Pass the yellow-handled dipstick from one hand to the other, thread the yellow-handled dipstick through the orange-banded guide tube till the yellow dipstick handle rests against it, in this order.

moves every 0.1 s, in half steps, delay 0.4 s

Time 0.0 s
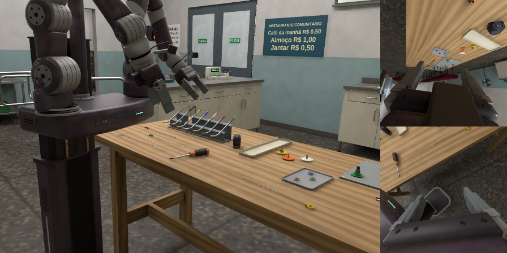C514 R485542480535590525545507411094e416441479 L517545583566573480541488590094e458444567

hold
B501498502
B504493509
L499498498 B507485517
B511478526
B515471534
R500500492 B518464542
B521458549
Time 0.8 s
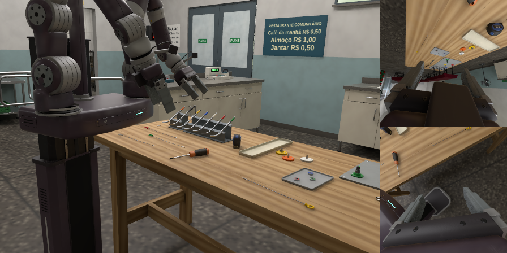C514 R485542480535590525546507411094e417441477 L517545583566573481540488591094e457444566

B525453556
B528449561
B530445565
B531442569
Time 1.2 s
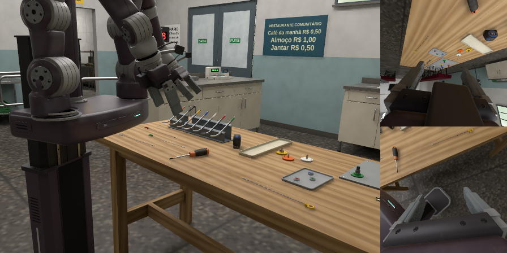C514 R490542471531590529556507417094e422441464 L509545578568573489529488595094e453444556

B533440573
B534439574
B535437576
B534438575
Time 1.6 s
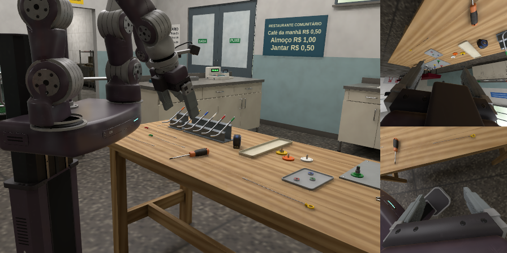C514 R500542460526590534571507429094e434441441 L499545568569573501511488599094e448444537

B534439573
B532442570
B531444567
B528447563
